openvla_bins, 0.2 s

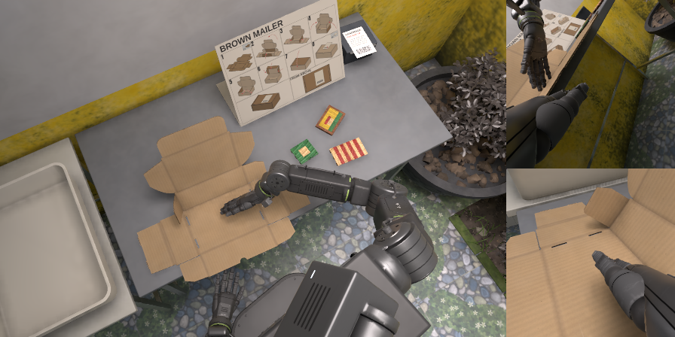R -18 163 1266, 1 88 47, -92 -18 36, 25, tips 47 87 62, 22 120 82, 4 129 85, -16 125 77, -34 104 70. L -79 400 1273, -10 7 99, -24 97 -9, 25, tips 46 -87 62, 23 -120 81, 3 -129 85, -15 -122 82, -34 -104 70. Base. Camera 2050, 0 -36 -93

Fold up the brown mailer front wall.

128 128 128 128 128 128 78 128 128 128 128 128 128 128 128 128 128 127 129 128 127 129 126 123 132 127 128 127 80 128 128 128 128 128 128 128 128 128 128 128 128 128 128 128 128 128 128
